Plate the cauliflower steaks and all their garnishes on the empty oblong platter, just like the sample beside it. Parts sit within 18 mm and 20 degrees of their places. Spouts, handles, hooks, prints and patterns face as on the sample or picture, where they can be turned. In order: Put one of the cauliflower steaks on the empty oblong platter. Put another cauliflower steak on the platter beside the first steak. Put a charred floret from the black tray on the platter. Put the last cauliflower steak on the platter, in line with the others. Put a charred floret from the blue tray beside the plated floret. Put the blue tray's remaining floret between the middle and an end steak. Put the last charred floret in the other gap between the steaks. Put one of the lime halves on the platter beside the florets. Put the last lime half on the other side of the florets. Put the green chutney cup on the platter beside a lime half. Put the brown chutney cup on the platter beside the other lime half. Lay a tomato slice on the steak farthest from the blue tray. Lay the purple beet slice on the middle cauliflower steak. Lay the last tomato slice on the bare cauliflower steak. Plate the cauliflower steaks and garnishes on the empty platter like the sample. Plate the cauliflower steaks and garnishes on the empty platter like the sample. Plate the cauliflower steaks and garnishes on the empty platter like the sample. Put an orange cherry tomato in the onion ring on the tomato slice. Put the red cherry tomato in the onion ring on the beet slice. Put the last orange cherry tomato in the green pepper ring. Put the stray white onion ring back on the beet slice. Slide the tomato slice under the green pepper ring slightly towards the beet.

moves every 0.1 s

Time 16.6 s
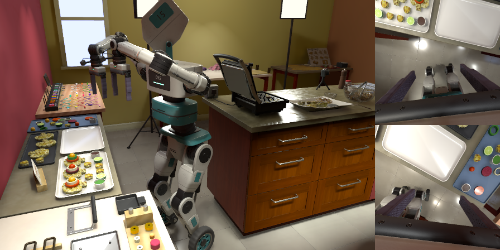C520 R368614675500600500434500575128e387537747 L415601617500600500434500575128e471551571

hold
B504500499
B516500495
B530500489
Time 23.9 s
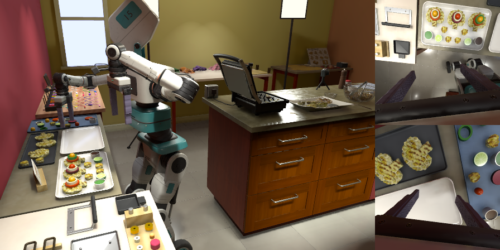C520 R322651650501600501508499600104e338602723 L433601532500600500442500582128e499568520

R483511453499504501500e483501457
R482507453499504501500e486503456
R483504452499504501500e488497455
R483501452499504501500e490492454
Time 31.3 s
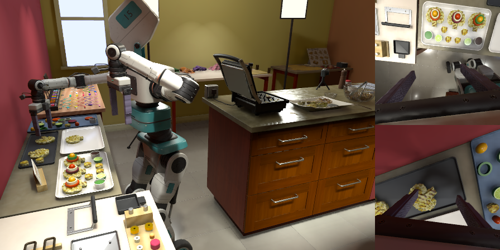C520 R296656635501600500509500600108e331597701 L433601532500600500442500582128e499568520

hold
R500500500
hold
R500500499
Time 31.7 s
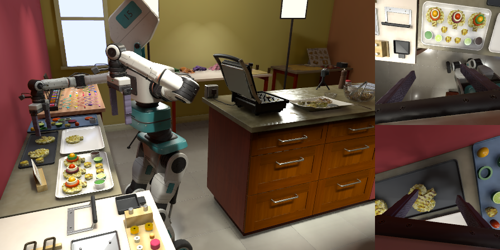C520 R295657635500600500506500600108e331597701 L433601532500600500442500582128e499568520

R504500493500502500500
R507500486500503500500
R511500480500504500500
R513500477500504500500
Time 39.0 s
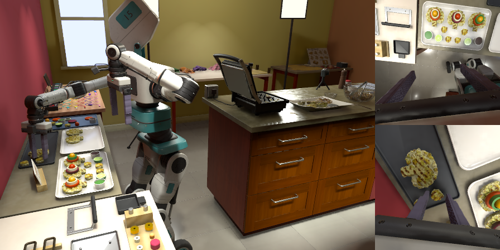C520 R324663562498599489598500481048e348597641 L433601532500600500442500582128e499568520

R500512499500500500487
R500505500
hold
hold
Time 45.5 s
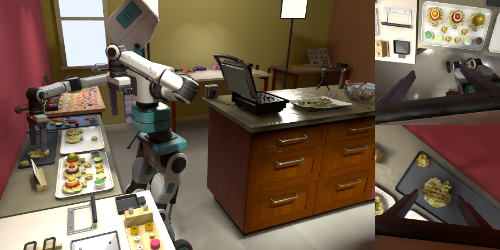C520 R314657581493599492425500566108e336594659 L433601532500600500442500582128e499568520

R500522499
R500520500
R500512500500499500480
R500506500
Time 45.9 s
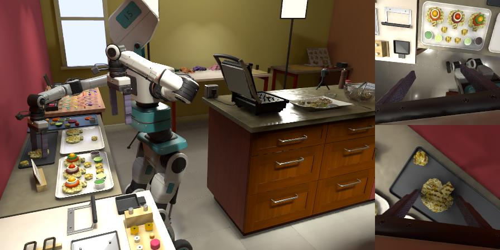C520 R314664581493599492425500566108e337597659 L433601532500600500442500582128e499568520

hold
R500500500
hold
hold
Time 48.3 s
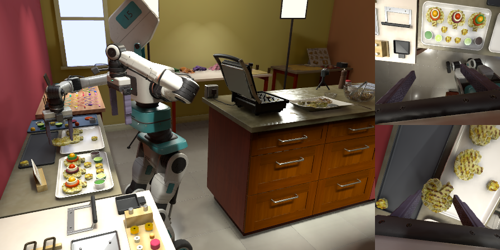C520 R339653594494599509586500551089e335594662 L433601532500600500442500582128e499568520

R517501508500537500500e498497505
R517502508500538499500e498496504
R516501508500538499500e498497505
R516502508500538500500e498501506
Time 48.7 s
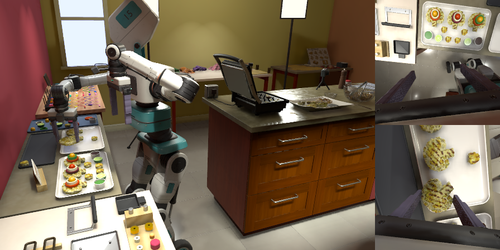C520 R345654597500599510600500503089e334592664 L433601532500600500442500582128e499568520

R515504507500536500500
R510505505500529500500
R506505503500521499500
R503504502500511499500
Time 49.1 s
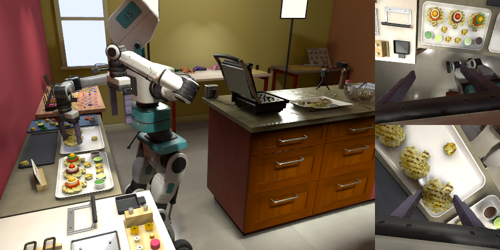C520 R350657599505599509590499457089e333594667 L433601532500600500442500582128e499568520

hold
hold
R500510499501503500500
R499520498501505501500
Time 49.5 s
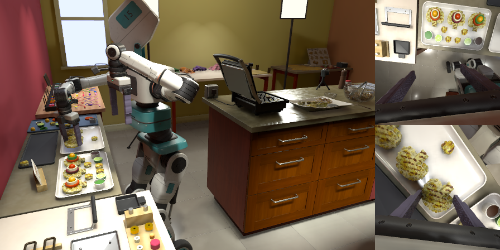C520 R350658599505599509589500455089e334596667 L433601532500600500442500582128e499568520

R500519499500503501500
R500511499499501500512
R500504500
hold
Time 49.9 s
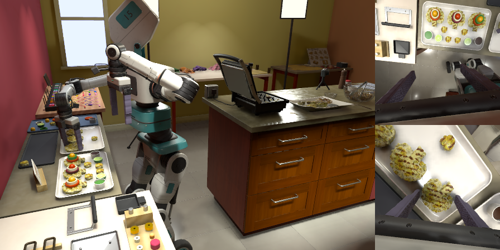C520 R350664599505599509588500452100e334598667 L433601532500600500442500582128e499568520

R500500500
R500499500
R500493501
R498485503500499500460
R494479513500496500460
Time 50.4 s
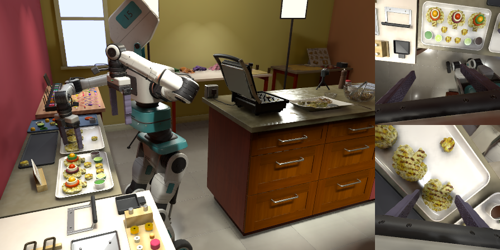C520 R350661599505599509588500453101e334597667 L433601532500600500442500582128e499568520

R489476524499493501460
R484481536499492501500
R480488545499492500461
R478494548499492500500
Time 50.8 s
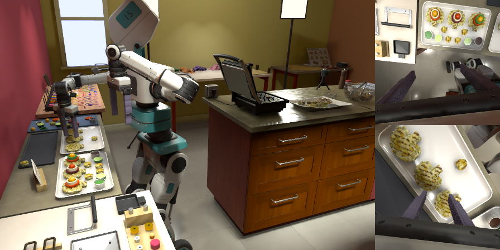C520 R344653612503600508592500462061e330593683 L433601532500600500442500582128e499568520

R477498549499492500500
R477500549499492500500
R477500549500492500500
R478500549500492501500
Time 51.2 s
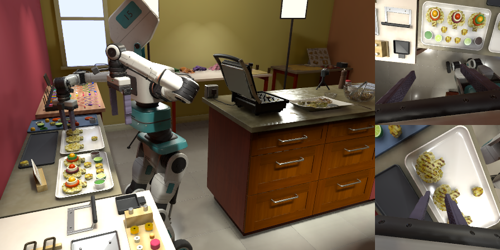C520 R332652636502600505597500475043e331592707 L433601532500600500442500582128e499568520

R478500549499492501500
R477500550499492500500
R477500549499492500500
R477501549499492500500
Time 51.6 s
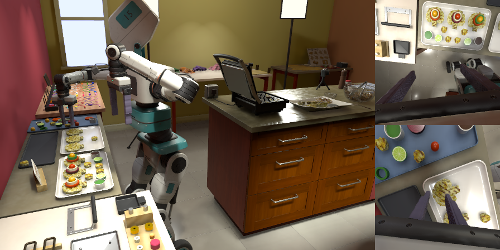C520 R322652658500600503599500487043e339590728 L433601532500600500442500582128e499568520

R478501548499492500500
R479503546499492500500
R480505542499492500500
R485509532500492500500
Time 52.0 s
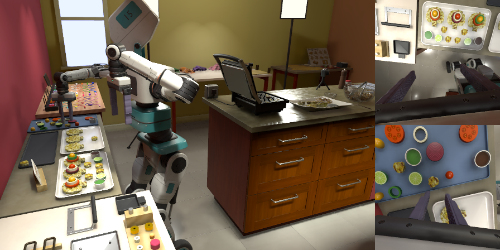C520 R313653676500600501600500498043e349588743 L433601532500600500442500582128e499568520

R491510521499492501500
R496507510
hold
R499500500
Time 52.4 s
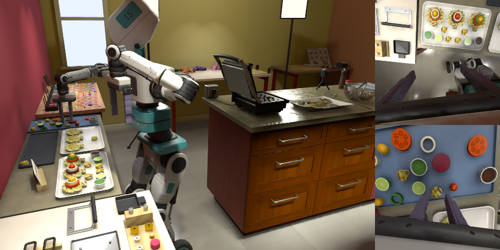C520 R310656683500600500600500506043e352588746 L433601532500600500442500582128e499568520

hold
R500500500500497500505
R500501499500485500500
R500501499500473500500
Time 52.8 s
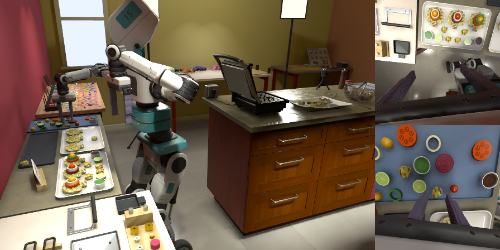C520 R310657683500600500598500522048e352588746 L433601532500600500442500582128e499568520

R499501500500467500500
R499503500501468500500
R500512500501480500500
R500521500
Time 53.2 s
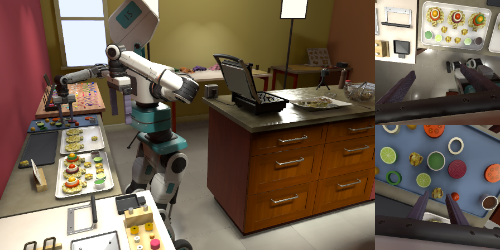C520 R309659683500600500583500555048e352588745 L433601532500600500442500582128e499568520

R500519501
R500512500500500500485
R500505500
R500502500
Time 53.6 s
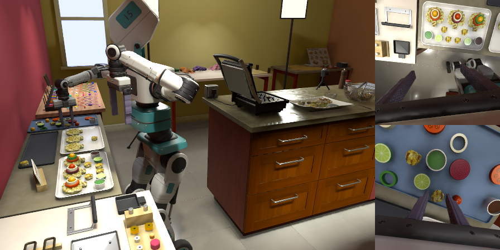C520 R309665683500600501583500556039e351589745 L433601532500600500442500582128e499568520

hold
hold
hold
R500499500
R500495500
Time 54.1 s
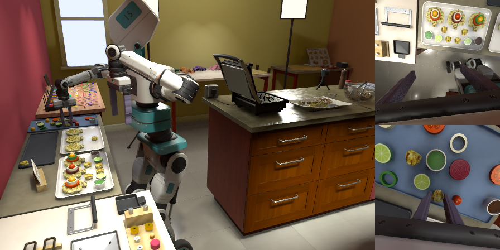C520 R309665683500600501583500556034e351589745 L433601532500600500442500582128e499568520

R500489499
R503481497499501500500
R508476494499504500500
R517478487500511500500
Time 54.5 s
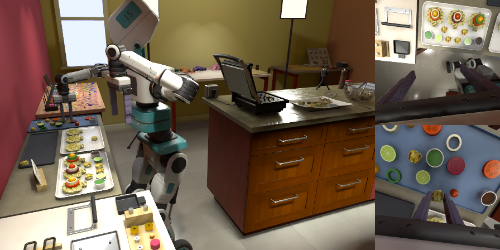C520 R312656681500600500586500552034e352588745 L433601532500600500442500582128e499568520

R526484479501520500500
R531490475500527500500e493498494
R532494474500532500500e492499493
R533497474500534499500e489500489
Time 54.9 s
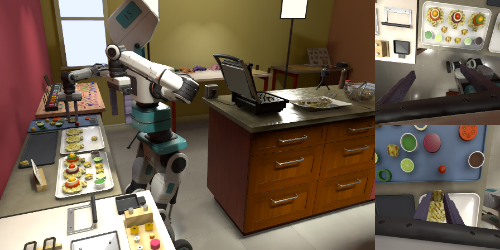C520 R324652672499600500598501518034e349588743 L433601532500600500442500582128e499568520

R533500474500535499500
R533500474499535500500
R533500474499535500500
R533500474500535499500
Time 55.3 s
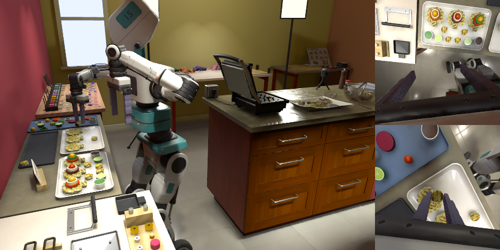C520 R341652659499600500592501460034e344589736 L433601532500600500442500582128e499568520

R533501474500535499500
R533502473499535500500
R532502474499535500500
R531504476500535499500e485505465
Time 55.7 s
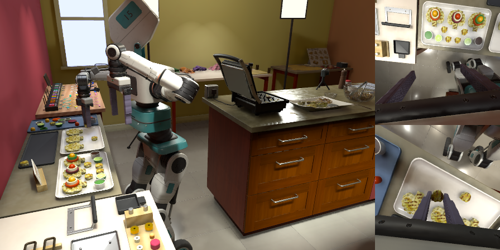C520 R353652649499600500564501423034e336592722 L433601532500600500442500582128e499568520

R528507478500533499500e487504467
R520510483499527500500
R512511490500520500500
R506507496500511499500
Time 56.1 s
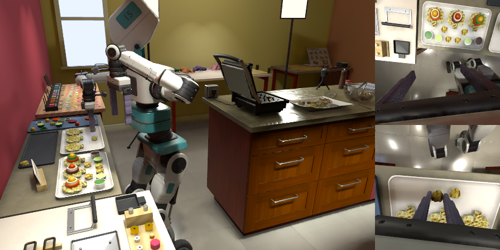C520 R363657642500600501526501404034e332594710 L433601532500600500442500582128e499568520

hold
R500500500
hold
R500502500
R500511500
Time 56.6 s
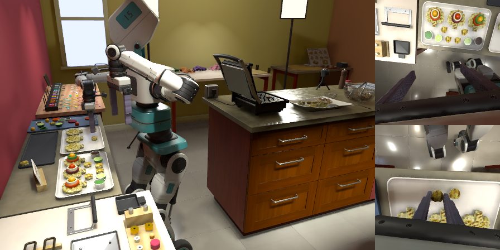C520 R363657642500600500525500403034e332595710 L433601532500600500443500582128e499568520

R500520500
R500518500
R499510500500500501509
R500504500
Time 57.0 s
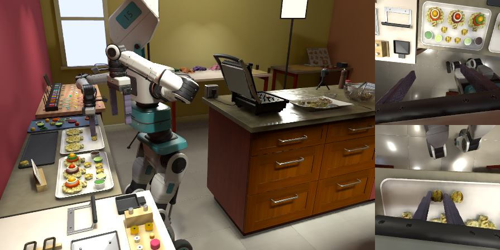C520 R363664642500600500525500403034e333598710 L433601532500600500442500582128e499568520

hold
hold
hold
hold
R499499500
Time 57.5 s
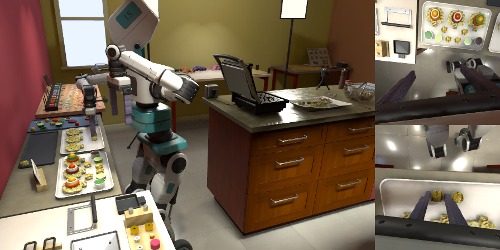C520 R363665642500600500525500403043e333599710 L433601532500600500442500582128e499568520

R499493500
R498486501500499500500
R491480506500493500500
R481477512500487500500
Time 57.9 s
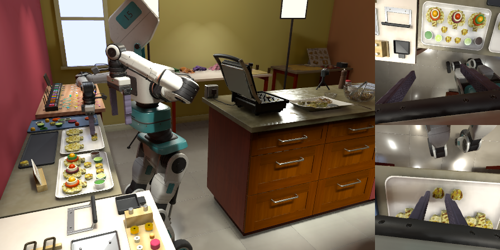C520 R362659643499600500530500405043e333596712 L433601531500600500442500582128e499568520

R470480518500485499500
R463487523500484499500
R460493526500483500500
R459497527500483501500
